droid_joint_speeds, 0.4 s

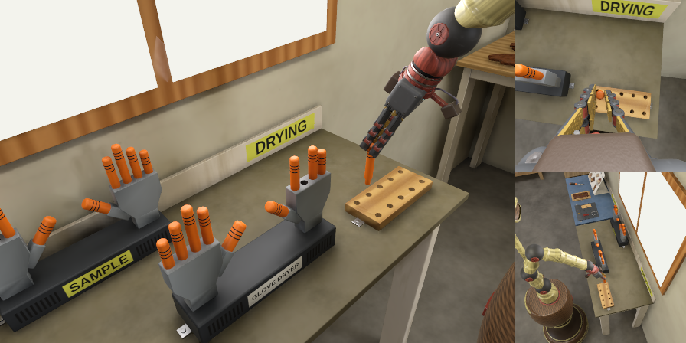R joints 5 -9 25 123 12 18 -21, 516 -20 207, 40 3 -91, 10 -100 1, 17. Torso joints 249. Base. Camera 162 642 651, 62 -53 -57, -69 -72 -8

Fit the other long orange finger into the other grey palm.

[-0.52, -0.17, -0.22, 0.03, -0.71, 0.35, 1.27, 0.92, 0.000, 0.000, 0.000, 0.000]
